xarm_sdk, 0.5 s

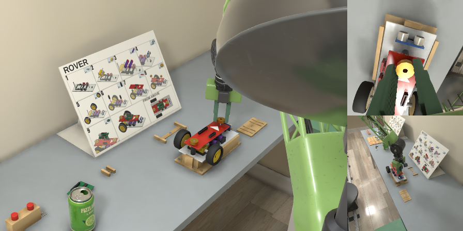R 889 -123 894, -1 0 -100, -47 -88 0, 24. Base. Camera -384 533 1794, 79 -31 -53, -34 -94 4
arm.set_servo_cartesian([889.0, -123.4, 894.2, -179.9, 0.5, -28.0])
arm.set_gripper_position(197)
base.move(0.0, 0.0, 0.0)

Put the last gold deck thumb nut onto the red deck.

arm.set_servo_cartesian([889.2, -123.4, 888.1, -180.0, 0.4, -45.1])
arm.set_gripper_position(2)
